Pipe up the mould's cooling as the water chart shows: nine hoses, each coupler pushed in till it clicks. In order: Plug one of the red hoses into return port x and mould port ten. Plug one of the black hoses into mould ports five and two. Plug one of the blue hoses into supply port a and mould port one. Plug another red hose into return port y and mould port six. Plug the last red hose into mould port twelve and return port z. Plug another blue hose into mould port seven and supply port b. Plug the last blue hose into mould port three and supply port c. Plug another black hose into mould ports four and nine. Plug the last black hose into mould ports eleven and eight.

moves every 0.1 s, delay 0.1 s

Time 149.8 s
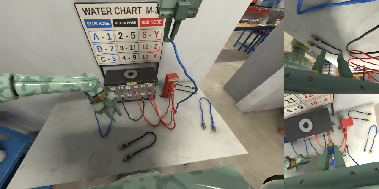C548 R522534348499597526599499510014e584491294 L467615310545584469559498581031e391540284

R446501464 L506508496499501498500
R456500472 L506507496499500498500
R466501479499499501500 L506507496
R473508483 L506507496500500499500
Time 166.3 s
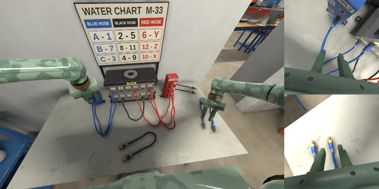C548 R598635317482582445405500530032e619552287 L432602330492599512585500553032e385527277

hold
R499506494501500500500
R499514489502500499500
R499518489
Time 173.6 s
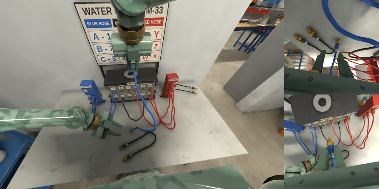C548 R492554331497597526599500513014e563491299 L471625298565576505514482597032e377551268

hold
hold
hold
hold
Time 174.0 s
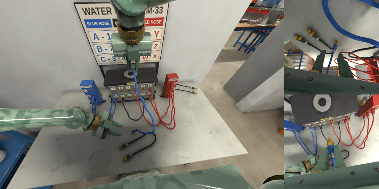C548 R492554331497597526599500513014e563491299 L471625298565576505514482597032e377551268

hold
hold
hold
hold
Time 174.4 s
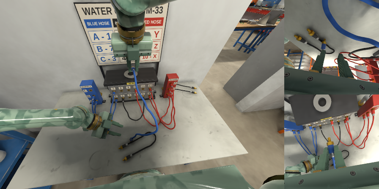C548 R492554331497597526599500513014e563491299 L471625298565576505514482597032e377551268

hold
hold
hold
hold
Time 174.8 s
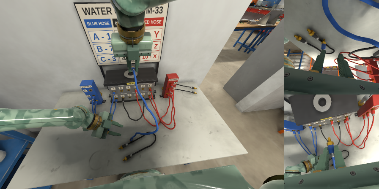C548 R492554331497597526599500513014e563491299 L471625298565576505514482597032e377551268

hold
L501500499
L503505496498499500500
L507511493496499500500
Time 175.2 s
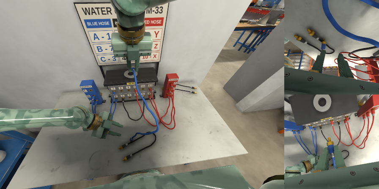C548 R492554331497597526599500513014e563491299 L471625298565576505514482597032e377551268

L510517490495498499500
L513521488494498499500
L517520488495498499500
L520517490496498499500
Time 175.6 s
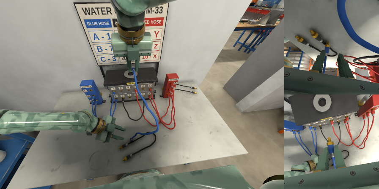C548 R492554331497597526599500513014e563491299 L475631294565576501511489599032e380556271

L519511494
L516506497
L510502498500500500500
L506501499e505500505
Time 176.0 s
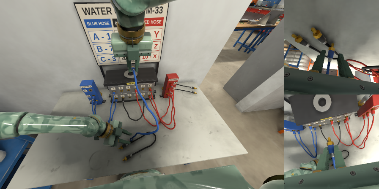C548 R492554331497597526599500513014e563491299 L483637292566575499510492599032e385562274

hold
L501500500
hold
L500500499500500500468
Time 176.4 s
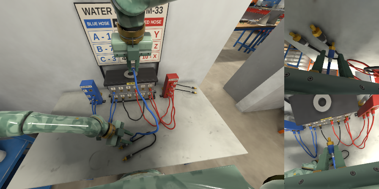C548 R492554331497597526599500513014e563491299 L484637292566575499510493599032e387562276

hold
hold
hold
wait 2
L492491500
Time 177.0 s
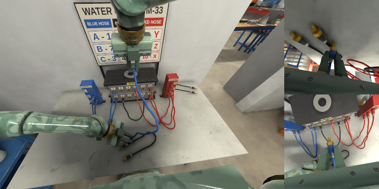C548 R492554331497597526599500513014e563491299 L484637291566575499510493599014e387562276

L484481501
L477470503500502502500
L472463504500505504500
L470456505500510508500
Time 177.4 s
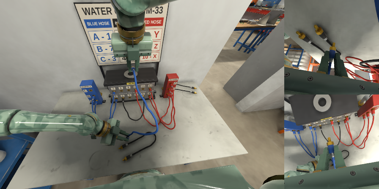C548 R492554331497597525599500513014e563491299 L479630292565576499510492599014e382555273

R500501500 L471453505501514511500
R499509501502500499500 L474453507503518515500
R498519502504500499500 L475456509504521517500
R498531503506500498500 L474462512506523519500
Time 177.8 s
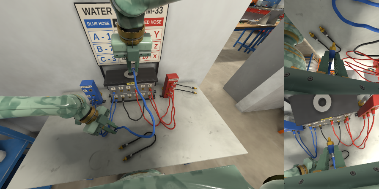C548 R492556331497596526599499513014e563492300 L466612295553585491529493596014e377538270

R499540504508500497500 L472469515508523520500
R498547504509499496500 L470476518511522520500
R498551503509499496500 L468481520513522520500
R496552503509499496500 L467486523515522519500
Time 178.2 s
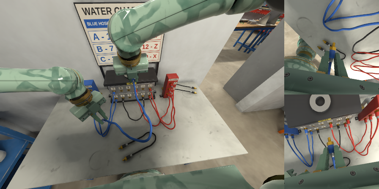C548 R491572333501593536599493513014e557496303 L454598300524596489559495581014e381524272

R494552503510499496500 L466489525517522518500
R491551503509499496500 L466492526518522516500
R488551503508499496500 L467494527520522515500
R485551504508499496500e464538506 L467497529521521513500
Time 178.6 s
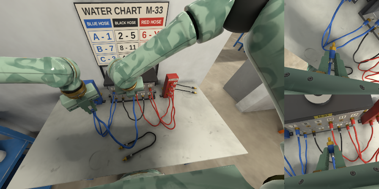C548 R489593335507587548598485513014e545505306 L441593310498600508582497558014e382518271

R483549504507499496500 L469500531522521511500
R484549506506499496500e482562510 L470505532522521509500
R487548508505499496500e495573511 L472511533522520508500
R494545511504500497500e501567506 L479521530517515505500
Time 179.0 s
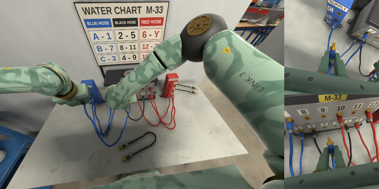C548 R482614337511582556597478513014e532524309 L427593322490592539596498529014e375524263

R498540512e504557501 L485529526512510503500
R502530511e508543500 L492528518507506501500
R504521508501500500500e507527499 L497521511
R504510505 L500511504
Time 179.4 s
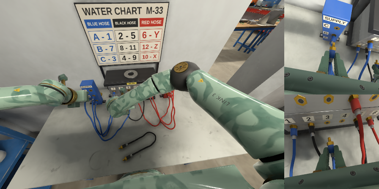C548 R480631341514580559596474513014e533549310 L420604333492583556599500514014e371535260

L500504501
hold
hold
hold
